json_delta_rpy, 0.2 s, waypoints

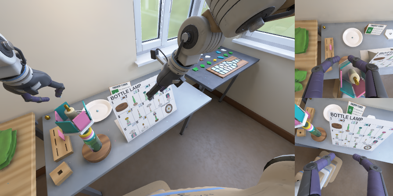R 380 -167 390, 38 18 -91, 42 -91 0, 46, tips 0 -31 146, 0 31 147. L 493 194 387, 46 7 -89, 23 -97 4, 19, tips 0 18 146, 0 -18 146. Base. Head -20 45. Camera 98 -28 678, 66 -24 -71, -34 -94 0

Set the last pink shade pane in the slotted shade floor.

{"right": {"position": {"x": -0.4, "y": 0.5, "z": 0.2}, "thumb": {"thumb_x": 0.0, "thumb_y": 0.1, "thumb_z": 0.0}, "index": {"index_x": 0.0, "index_y": 0.8, "index_z": -0.1}}, "left": {"position": {"x": 16.5, "y": 47.7, "z": -35.3}, "rotation": {"roll": -1.9, "pitch": -0.8, "yaw": 1.0}, "thumb": {"thumb_x": 0.0, "thumb_y": 0.1, "thumb_z": 0.0}, "index": {"index_x": 0.0, "index_y": 0.1, "index_z": 0.0}}, "head": {"pan": 0.1, "tilt": 0.0}}
